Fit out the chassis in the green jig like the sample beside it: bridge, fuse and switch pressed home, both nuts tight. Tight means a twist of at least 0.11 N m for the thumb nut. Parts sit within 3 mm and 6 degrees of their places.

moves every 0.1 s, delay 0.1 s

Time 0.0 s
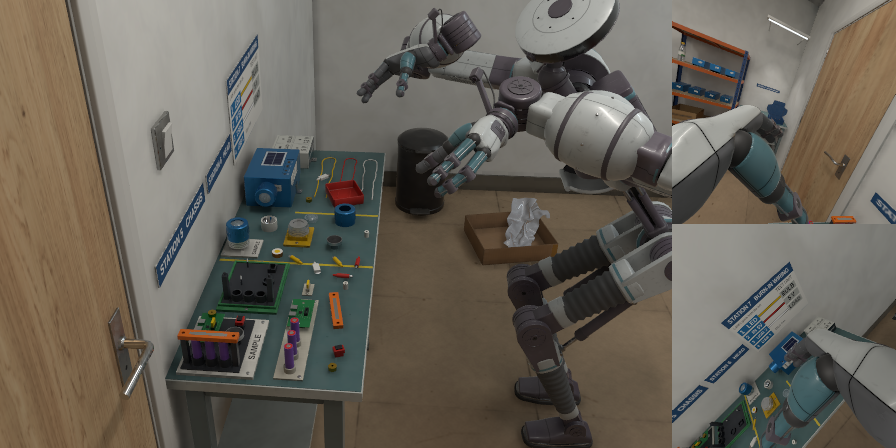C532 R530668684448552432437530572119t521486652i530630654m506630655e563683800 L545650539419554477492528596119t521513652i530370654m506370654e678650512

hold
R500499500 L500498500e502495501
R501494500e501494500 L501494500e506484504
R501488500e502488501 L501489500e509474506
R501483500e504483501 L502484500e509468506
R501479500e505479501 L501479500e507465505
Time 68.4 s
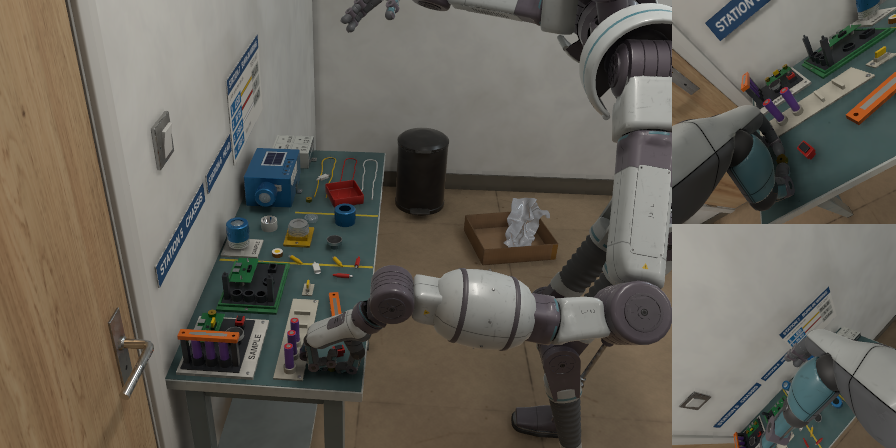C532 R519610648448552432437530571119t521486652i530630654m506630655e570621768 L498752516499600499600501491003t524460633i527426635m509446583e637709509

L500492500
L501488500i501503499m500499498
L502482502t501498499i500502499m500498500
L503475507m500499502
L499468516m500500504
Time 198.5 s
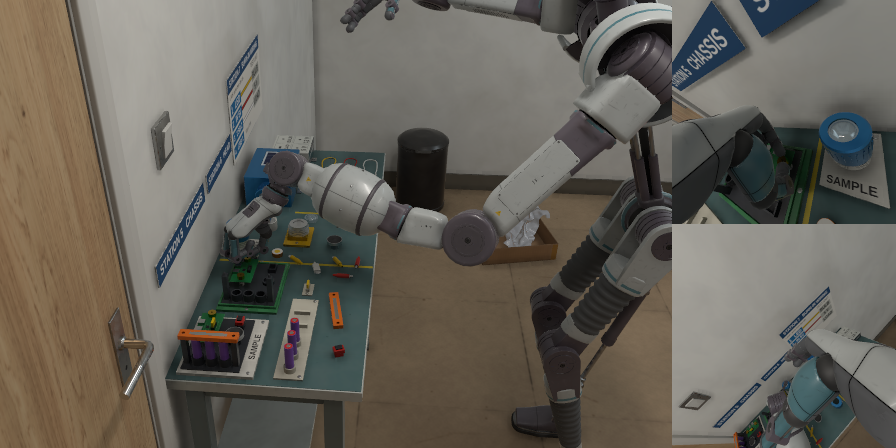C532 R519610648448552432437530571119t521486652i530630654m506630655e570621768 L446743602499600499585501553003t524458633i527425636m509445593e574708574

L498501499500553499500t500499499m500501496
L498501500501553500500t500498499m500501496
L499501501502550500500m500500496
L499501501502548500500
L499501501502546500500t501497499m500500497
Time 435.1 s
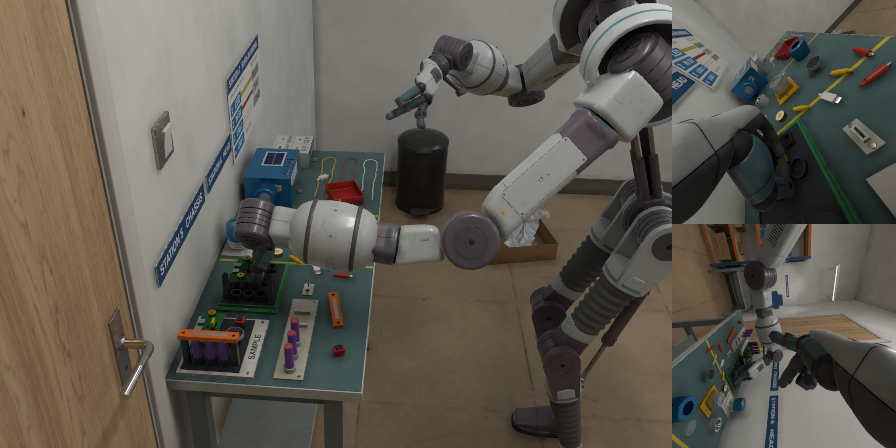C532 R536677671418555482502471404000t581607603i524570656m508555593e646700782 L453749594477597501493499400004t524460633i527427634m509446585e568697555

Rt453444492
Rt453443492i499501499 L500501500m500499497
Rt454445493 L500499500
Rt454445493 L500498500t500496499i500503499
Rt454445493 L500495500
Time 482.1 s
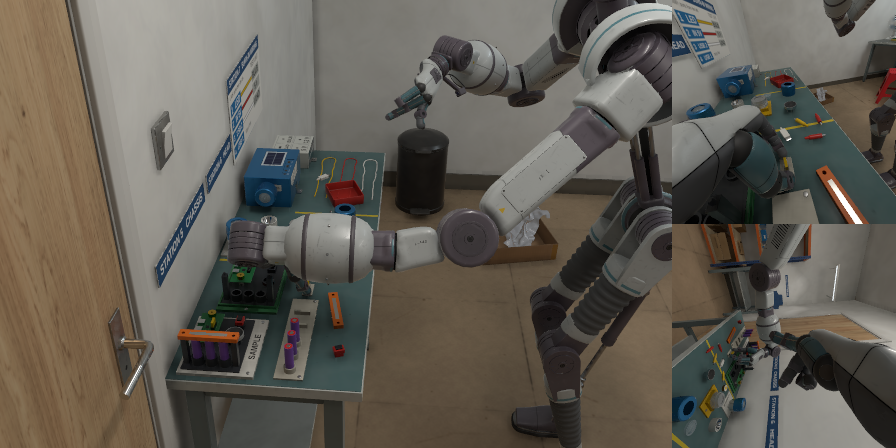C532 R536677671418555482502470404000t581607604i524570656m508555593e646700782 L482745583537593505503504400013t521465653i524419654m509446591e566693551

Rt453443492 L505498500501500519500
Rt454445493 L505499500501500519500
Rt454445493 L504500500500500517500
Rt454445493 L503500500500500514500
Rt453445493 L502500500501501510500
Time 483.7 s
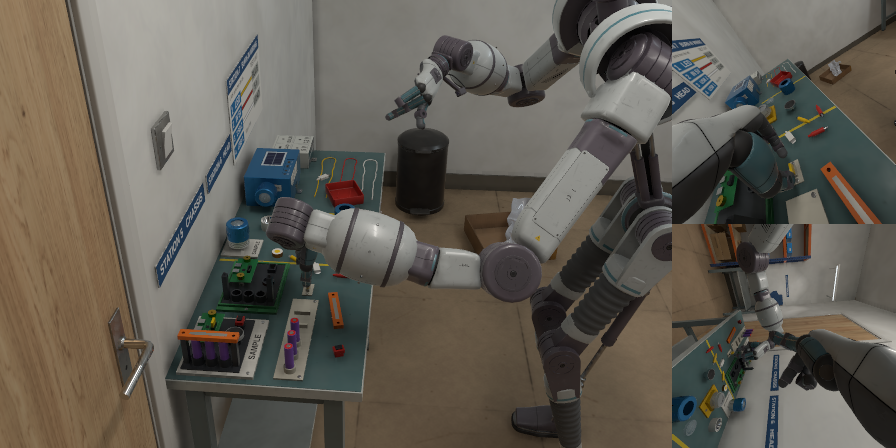C532 R536677671418555482502471404000t581607604i524570656m508555593e646700782 L483739584499600505500505400013t521465653i524419654m509446592e586705539

Rt451443492 L500490501
Rt452445493
Rt453445493 L500500500
Rt453445493
Rt451443492
Rt452445493 Lt500501500i499498501
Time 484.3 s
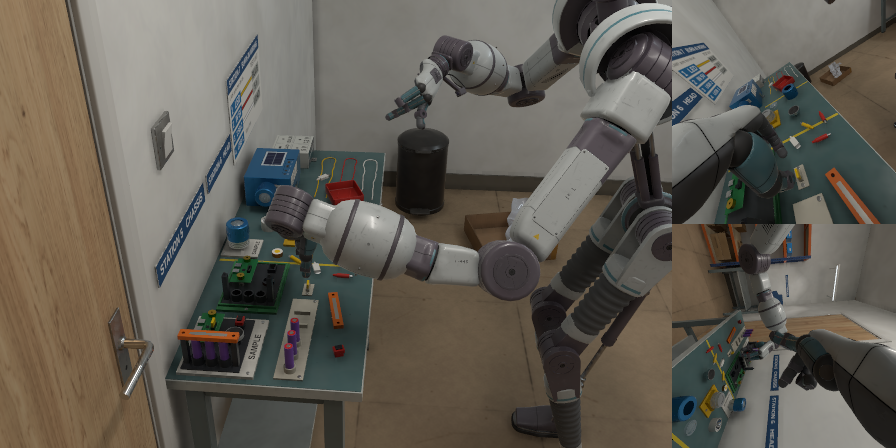C532 R536677671418555482501471404000t581607604i524570656m508555593e646700782 L483732584500600505500505400013t521465653i524419654m509446592e585704538

Rt452445493 Lt499510502i498487503
Rt452445493 Lt500527503i498471503
Rt451443492 Lt500539500i499462499
Rt450443491i501501500 Lt501536497i500467495
Rt454445490i500501500 Lt500523496
Rt459448486 Lt500511497
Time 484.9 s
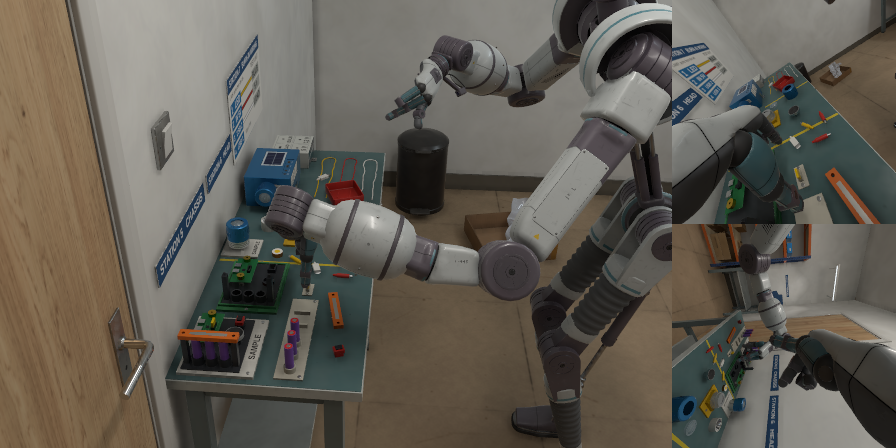C532 R536677671418555482501471404000t576604610i524571657m508555593e646700782 L483732584500600505500505400070t521503655i521379655m509446592e585704538

Rt461449485i499500499
Rt460447484
Rt460447484 L500500500500499500500t500493501i500503501
Rt462449485i498499499 L500500500500497500500t500489502i500507502
Rt463449486i498499499 L500500500500494500500t500487501i500510501
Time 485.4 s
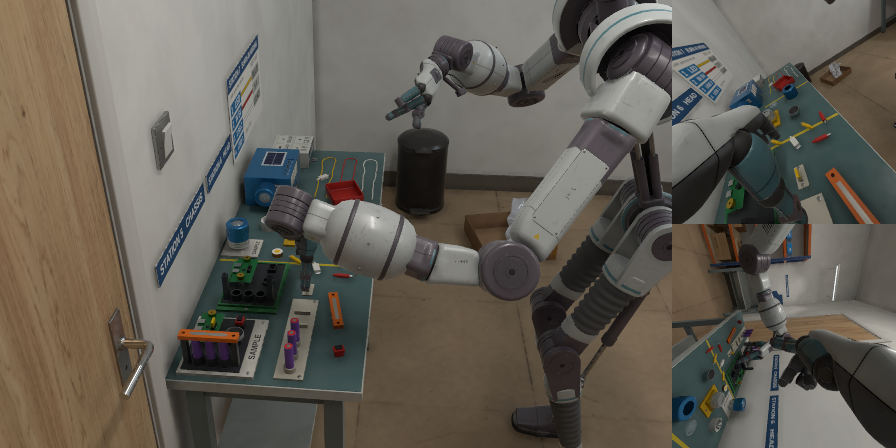C532 R536677671418555482501471404000t575604611i524572657m508555593e646700782 L483732584500600505500505400083t521512652i521371653m509446592e585704538

Rt461448488i498499499 L500500499500492500500t500489500i500510500
Rt458447493 L500501499500490500500t500489500i500509500
Rt456446493 L501502499500487500500t500490500i500509500
Rt456446494 L501502500501485500500t500491498i500510500
Rt454444492 L501501499501485500500t501490492i500511496
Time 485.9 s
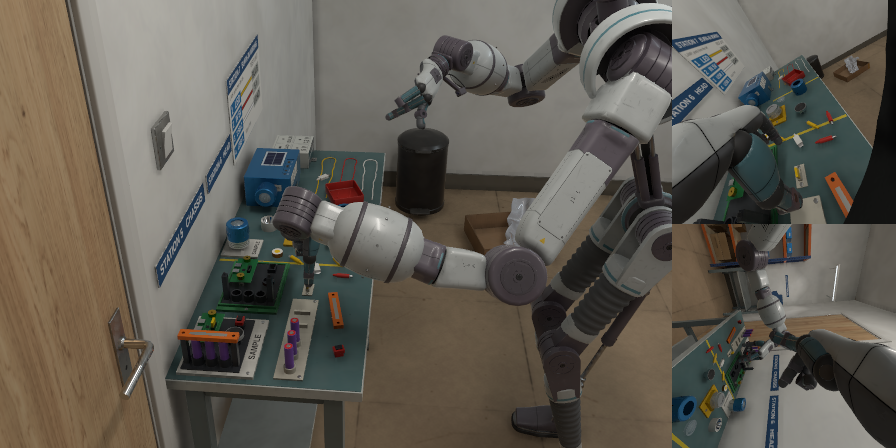C532 R536677671418555482502471404000t581607604i524570656m508555593e646700782 L483733583499600505515505401056t521493653i522388655m509446592e589707537

Rt454444492i498501499 L501502499501485500500t502489484i501511490
Rt455445493 L501502499500485501500t502490483i502510486
Rt455445494i499501499 L501502499500484501500t502493488i503509485
Rt454444493 L501502499500485501500t501493495i502508491
Rt453443492 L501503499501485500500t500492498i501509496
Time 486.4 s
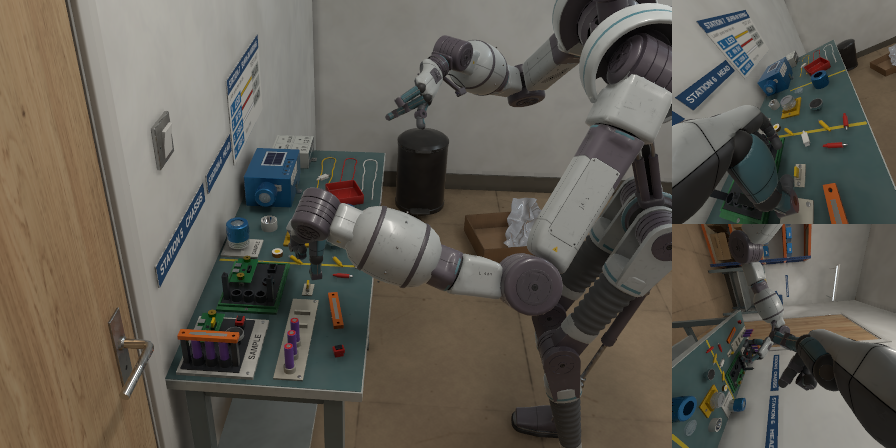C532 R536677671418555482502471404000t581607604i524570656m508555593e646700782 L484733583497600505541506409030t524476635i524407639m509446592e597712537

Rt453443492 L501503499501485500500t500491499i501509499
Rt454445493 L501503499501484500500
Rt454445493 L501502498500484501500t500496500i501505500
Rt454445493 L501502498500485501500t500494500i501505500
Rt453445493i499501500 L501503499500485501500t500500499i501505498m500499499
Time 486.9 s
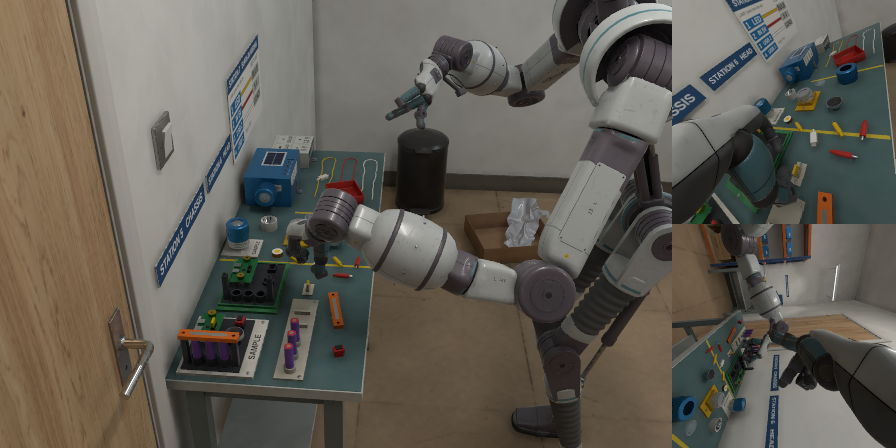C532 R536677671418555482502471404000t581607604i524570656m508555593e646700782 L484735582496600506564507424013t524466633i526418635m509446592e604717538

Rt452443492 L501503500500485500500t500504500i500501500m499499500
Rt453445493i500501500 L501503500500484500500t500502500i500500501
Rt453445493 L501502499500484501500t500497501m500500501
Rt453444492 L501503498500485501500
Rt453445493 L501503499500485501500t500496499i500505498e511511515
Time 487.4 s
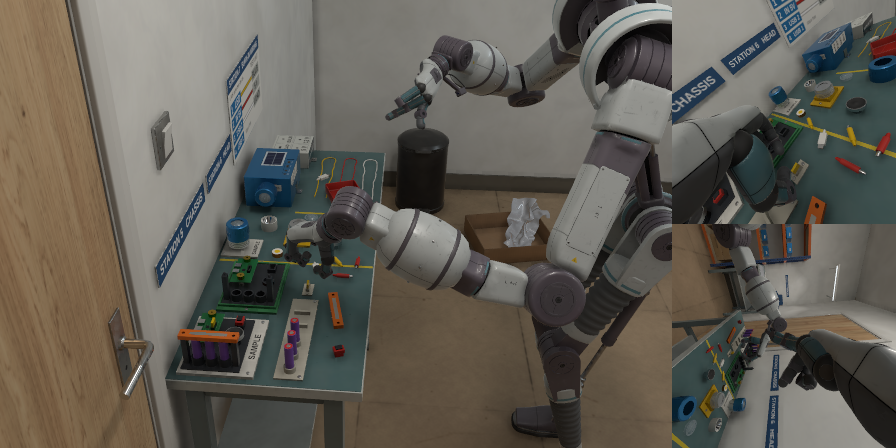C532 R536677671418555482502471404000t581607604i524571656m508555593e646700782 L484736582494600505581508442012t524466633i526421635m508445592e611722541

Rt451443492 L501503499500485500500t501488495i502513494m500500497
Rt451443492 L501503500500485500500t500499500i500499500m500500501
Rt453445493 L501502499500484501500i499495502m500500501
Rt453444492 L501503500500484501500
Rt453445493 L502504500499485501500
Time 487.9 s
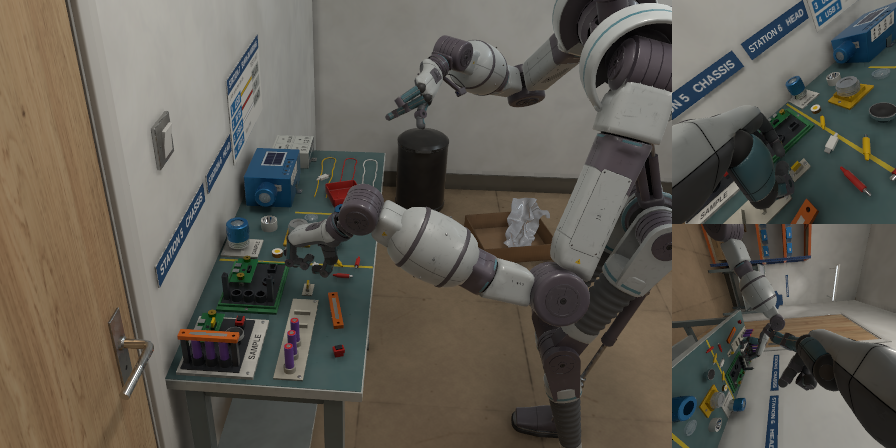C532 R536677671418555482501471404000t581607604i524571656m508555593e646700782 L485737581492600504593509465001t525458632i527427634m509446592e616727549

Rt451443492 L501502500499485501500
Rt451443492 L501503499499485500500
Rt452445493 L500504499500486500500
Rt453445493 L500503500500488500500
Rt453445493 L500502501500490501500
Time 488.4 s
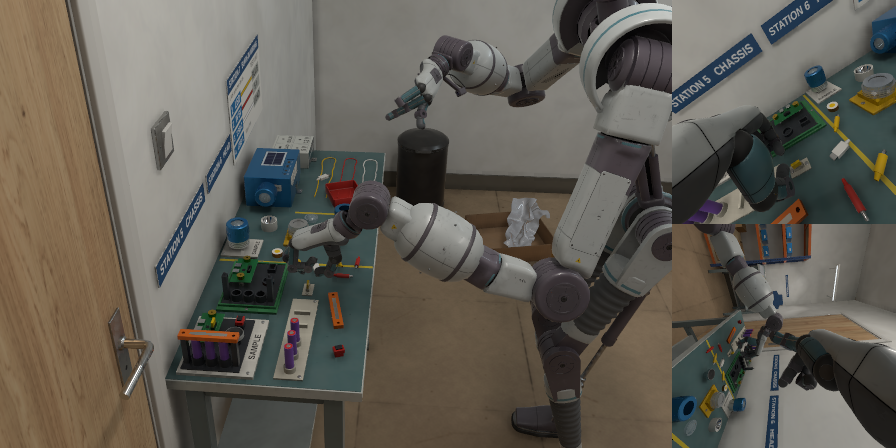C532 R536677671418555482501471404000t581607604i524571656m508555593e646700781 L485739580490600501599510493007t524461633i526422635m509446593e619731558

Rt451443492 L500501500499493501500
Rt452445493 L500501500499496500500
Rt452445493 L500501500
Rt452445493i501501500 L500500500500499500500
Rt451443492
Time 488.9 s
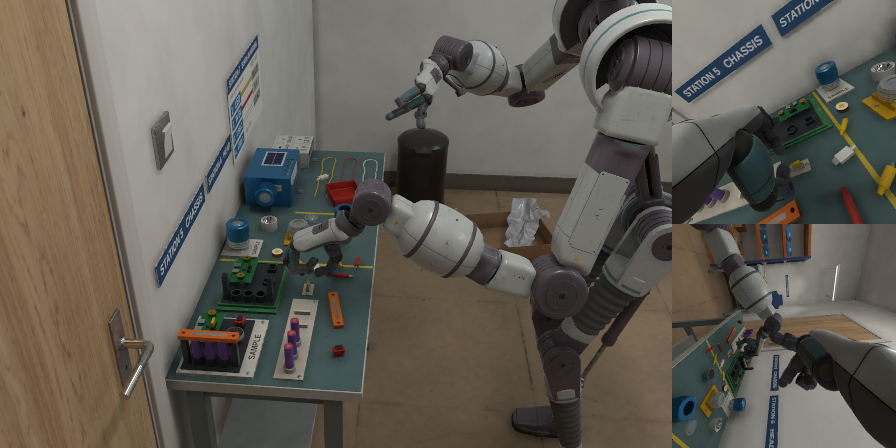C532 R536677671418555482501471404000t581607604i524571656m508555593e646700781 L485739581490599500599510504007t524461633i526422635m509446593e620732563

Rt450443491
Rt454445490i500501499 L500501500t500499500i500501500
Rt459448486i499500499 L496505504
Rt461449485i499500499 L493511508499499500500
Rt460447484i499500499 L493514507
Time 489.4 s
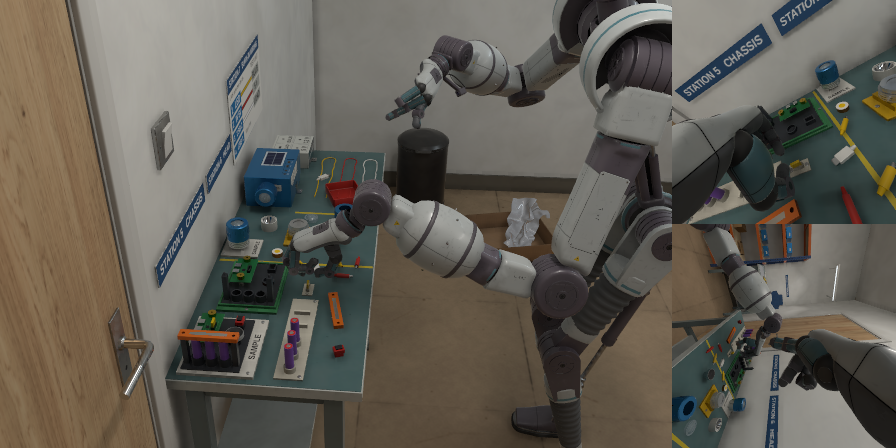C532 R536677671418555482501471404000t574604612i524572657m508555593e646700782 L485740581489599500599511505006t524461633i526423635m509446593e620733563

Rt460447484 L497515503
Rt462449485 L500512501
Rt463449486i498499499 L501509500
Rt461448488 L500506500
Rt458447493 L500504500
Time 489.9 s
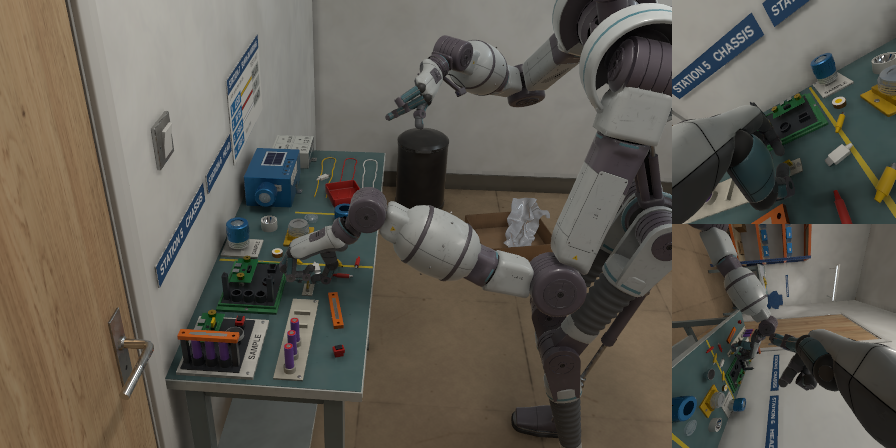C532 R536677671418555482501471404000t580607605i524571656m508555593e646700782 L483746583489599499599511506006t524460633i526423635m509446593e620733566

Rt456446493
Rt456446494 Lt500499500i500501500
Rt454444492 Lt500496500i501505500
Rt454444492i498501499
Rt455445493 Lt500496500i501505500
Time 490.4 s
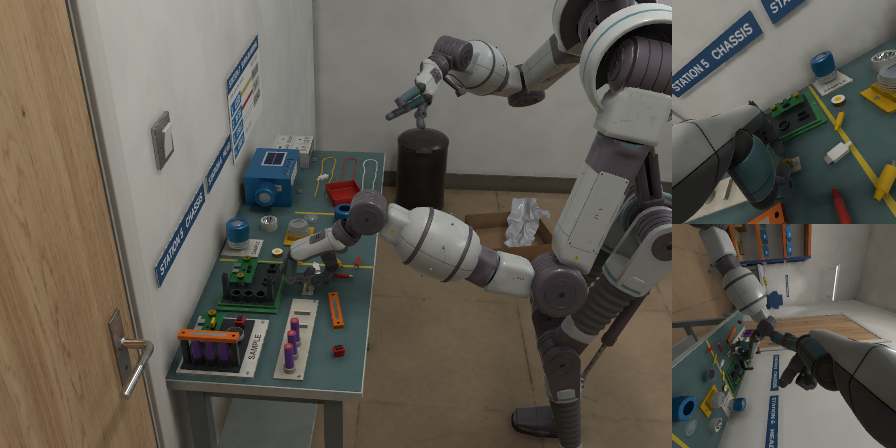C532 R536677671418555482501471404000t581607604i524570656m508555593e646700782 L483747583489599499599511506002t524458633i527426635m509446593e621733566

Rt455445494i499501499 Lt500497500i500505500
Rt454444493 Lt500497500i500505500
Rt453443492 Lt500496500i500505500
Rt453443492 Lt500496500
Rt454445493 Lt500500499i500501499
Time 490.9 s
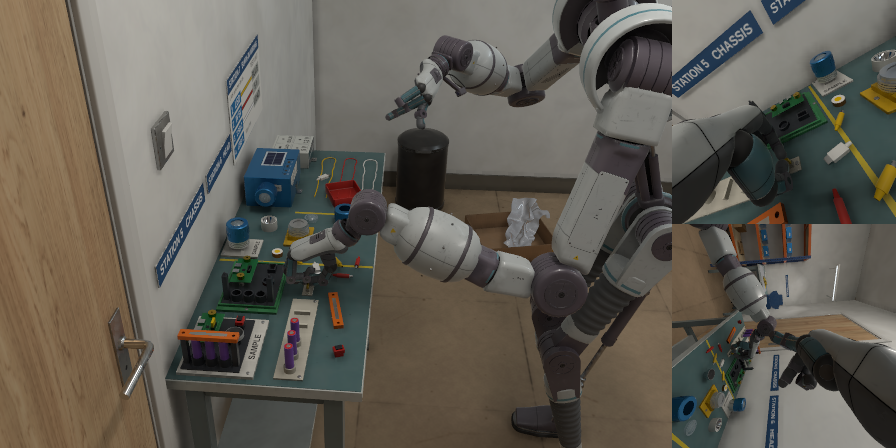C532 R536677671418555482501471404000t581607604i524570656m508555593e646700782 L483747583489599499599511506000t524454634i527433636m509446593e621733566

Rt454445493 Lt501498498i501503498m500500498
Rt454445493i499501500 Lm500500496
Rt453445493 Lt500497498
Rt452443492 Lt500496498i500504498m500500496
Rt453445493i500501499 Lm500500496
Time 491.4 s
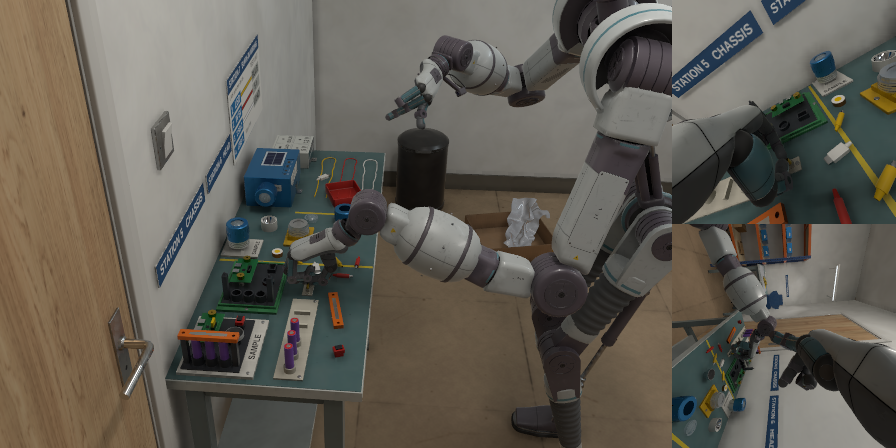C532 R536677671418555482501471404000t581607604i524571656m508555593e646700782 L483747583489599499599511506000t524453633i528433635m509445589e621733566

Rt453445493 Lt501495498i501505497m500500496
Rt453444492 Li501506497m500500496
Rt453445493 L500501500t501494498m500500496
Rt451443492 L500502500t501494497i501507496
Rt451443492 L500503500t501493497
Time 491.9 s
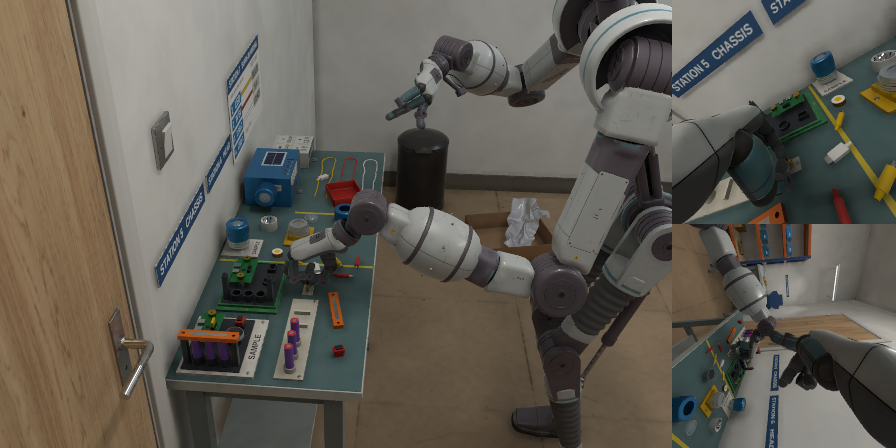C532 R536677671418555482501471404000t581607604i524570656m508555593e646700782 L483747583489599499599511506000t524453633i528433635m509445583e621733566

Rt453445493 L500505500t501492497i502508496
Rt453444492 L500507500
Rt453445493 L500508500t502491496i502509495m500499499
Rt451443492 L500507500
Rt451443492 L500506500t502491496i501510494m500499498
Rt452445493
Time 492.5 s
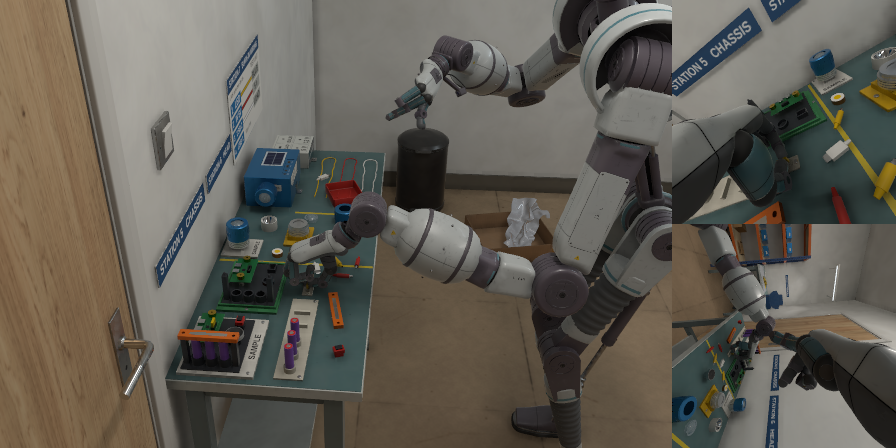C532 R536677671418555482501471404000t581607604i524570656m508555593e646700782 L483749583489599499599511506000t524453633i529433635m509445581e621733566

Rt453445493
Rt453445493
Rt451443492i501501500
Rt452445493
Rt452445493
Rt452445493 L500504499t503494498i502508496m500500499
Rt451443492 L500502499t502495499i501507497
Rt450443491 L500501500t502496499i501506497
Rt452444492 L500501500t501497499i500504498
Rt452444492 L500501500t501499499i501502499
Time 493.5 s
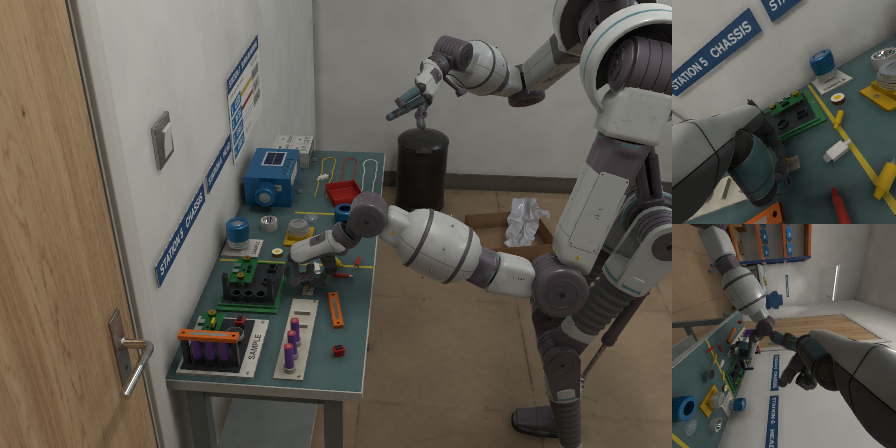C532 R536677671418555482501471404000t581607604i525571657m508555593e646700782 L483749583489599499599511506000t524453633i528433635m509444579e621733566

Rt452445493 Lt500500499i501500500
Rt452445493 Lt500501500i500499500
Rt454445490i499501499 Li500499500
Rt457446485 Lt500501500i500499500
Rt459447484i499500499 Lt500503500i500497500
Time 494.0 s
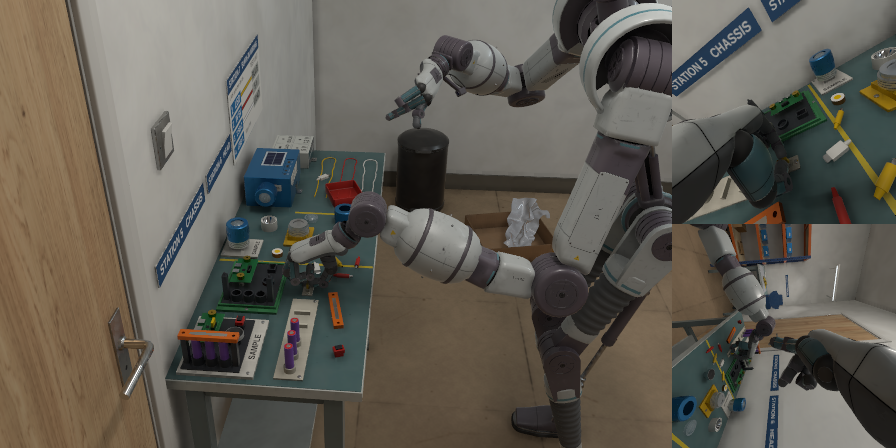C532 R536677671418555482502471404000t575604611i525571657m508555593e646700782 L483749583489599499599511506000t524455632i528432636m509444579e621733566

Rt461449486i499500499 Lt500508501i499491500m500501504
Rt460447484 Lm500501508
Rt459447487i498500499 Lt501504501i499494500m500502509
Rt455445491i498500499 Lt501500500i499498500m500500507
Rt454444492 Li499500500m500500506
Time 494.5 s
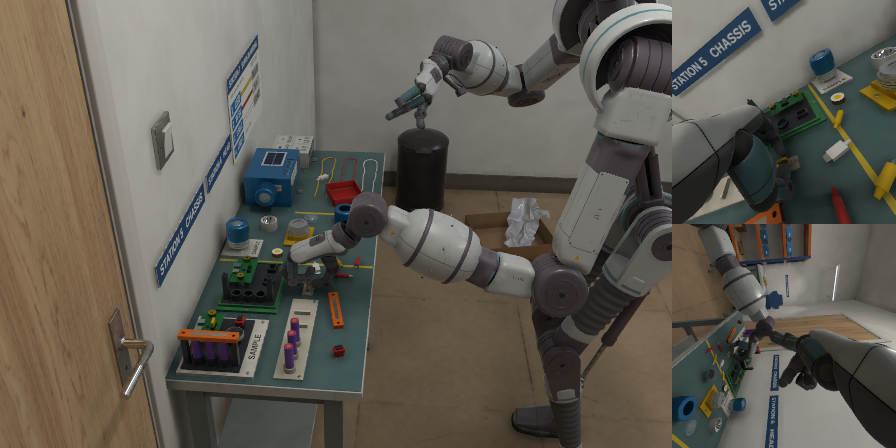C532 R536677671418555482502471404000t581607604i524570656m508555593e646700782 L483749583489599499599511506008t524462633i527422636m509446588e621733566

Rt455445493
Rt455445494
Rt453444492i499501499
Rt453443492 Lm500500501
Rt454445493
Rt454445493
Rt454445492 L500498500
Rt452443492 L500493500
Rt452443492 L500486500
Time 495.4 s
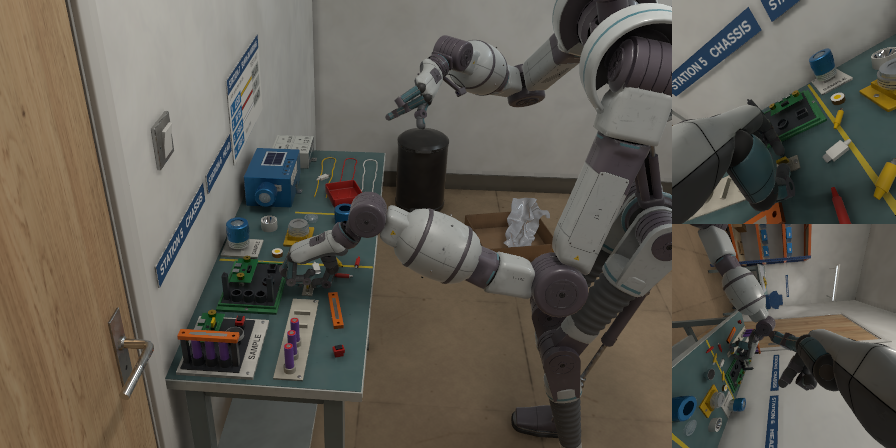C532 R536677671418555482501471404000t581607604i524570656m508555593e646700782 L483749583489599499599511506007t524461633i526423636m509446593e621733566

Rt453445493 L501480499
Rt454445493i500501500 L502479499500501499500
Rt453444492 L503483499
Rt452443492 L503490499500501499500
Rt451443491
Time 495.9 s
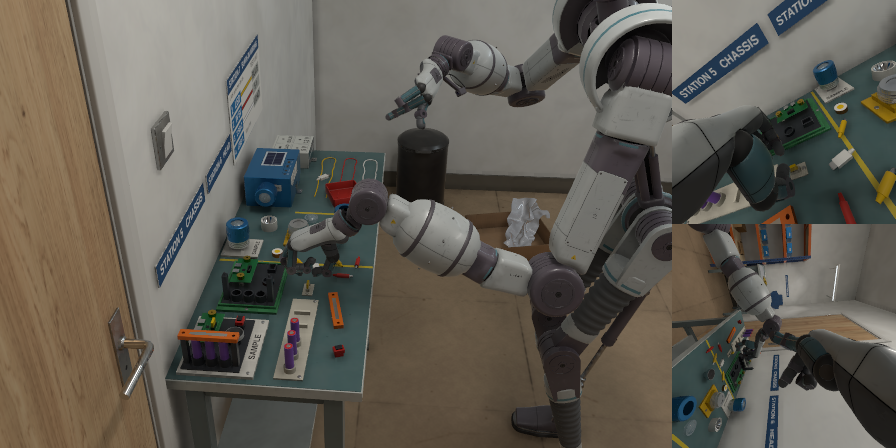C532 R536677671418555482502471404000t581607604i524570656m508555593e646700782 L484740582490599499599510505007t524461633i526423636m509446593e619732564

Rt453445493 L500498500
Rt451443492
Rt453445493
Rt454444490
Rt458446485i499500499 Lt500503504i499495505
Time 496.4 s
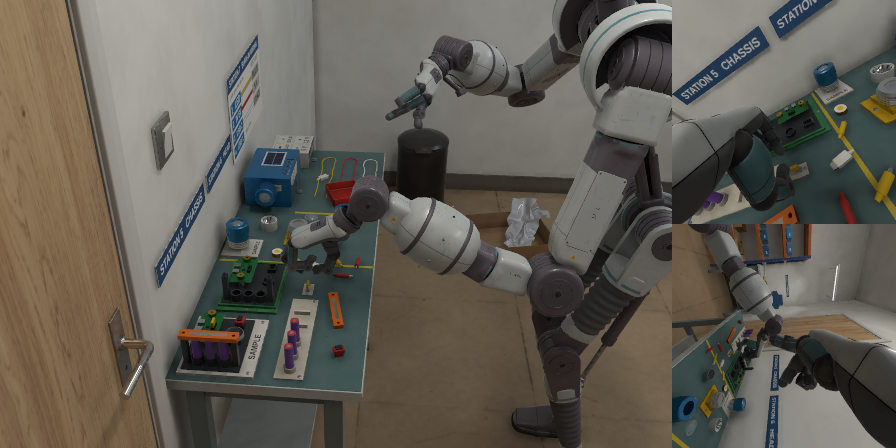C532 R536677671418555482501471404000t576605610i524571657m508555593e646700782 L484739582490600499599510505007t524461633i526423636m509446593e618732564

Rt461449486 Lt500516515i497481516
Rt462449486 Lt501532520i496462518
Rt460449488i498500499 Lt499542514i497457510
Rt455445491i498500499 Lt498533504i499473501
Rt454444492 Lt497519499i500487498
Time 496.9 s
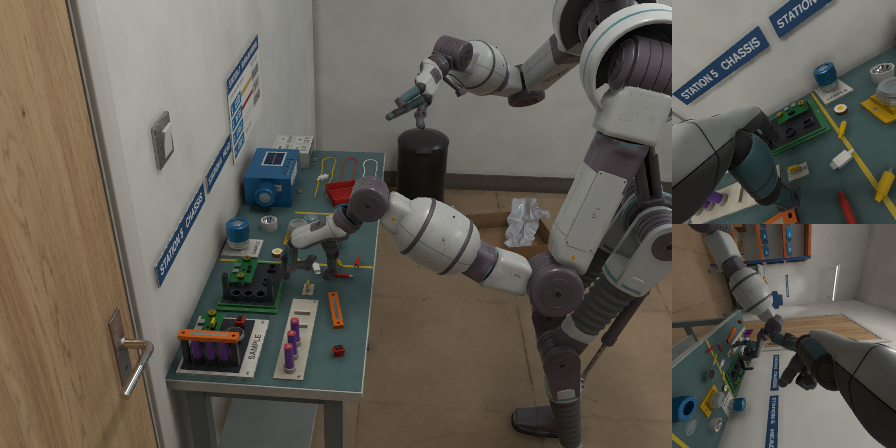C532 R536677671418555482501471404000t581607604i524570656m508555593e646700782 L484739582490600499599510505058t525493654i522383655m509446593e618732564

Rt455445493 Lt498509498
Rt455445493
Rt455445493i499501499
Rt455445493 Lt500501500
Rt453443492
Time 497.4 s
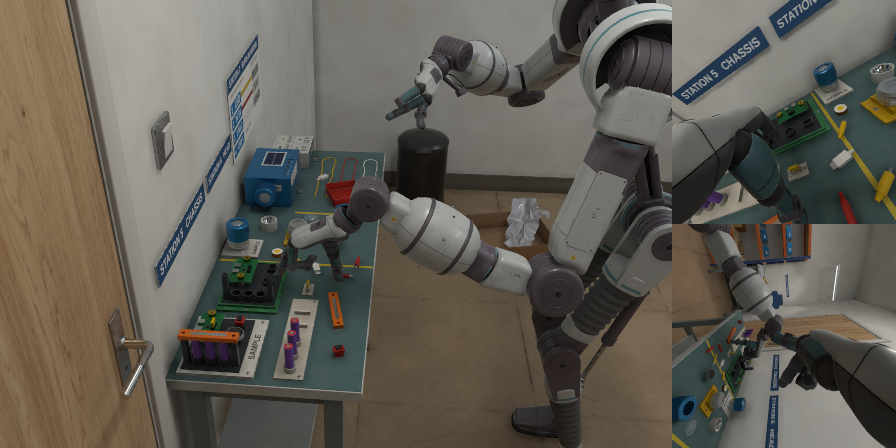C532 R536677671418555482501471404000t581607604i524570656m508555593e646700782 L484739582490600499599510505084t522514652i522373654m509446593e618732564

Rt452443492
Rt454445493 Lt500492501i500503501
Rt454445493 Lt500489501i500507501
Rt454445492 Lt500489501i500510501
Rt452443492 L500499500500501500500t500490500i500510500
Rt452443492i500501500 Lt500490500i500509500
Rt453445493 Lt500489500i500510500
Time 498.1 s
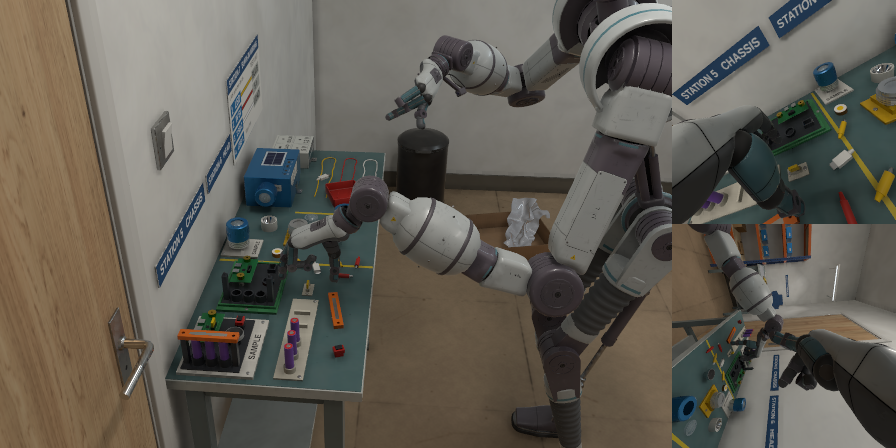C532 R536677671418555482501471404000t581607604i524570656m508555593e646700782 L484739582490600499599510504065t522500653i522384655m509446593e618732564

Rt453445493 L501500500t499489500i499510500
Rt453444492 L501499500t499489500i499511500
Rt451443492 Lt500490500i500510500
Rt451443491 L500499499t500490500i500511500
Rt453445493 Lt500491500i501511500
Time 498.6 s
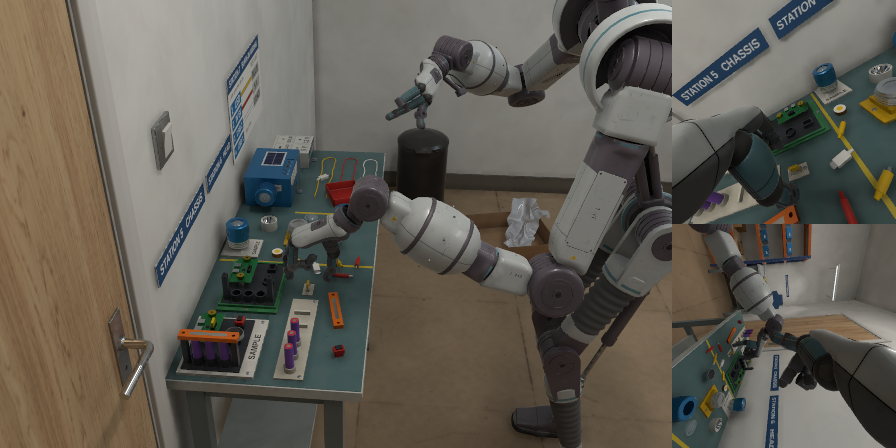C532 R536677671418555482501471404000t581607604i524570656m508555593e646700782 L484738582490600499599510504040t521484653i521400655m509446593e618732564

Rt451443492 L500499500t500491500i501511500
Rt453445493 Lt500491500i501511500
Rt455446491 L500498500t500491500i501511500
Rt458446485i499500499 Lt500490500i501506500
Rt461449485 Lt500498500
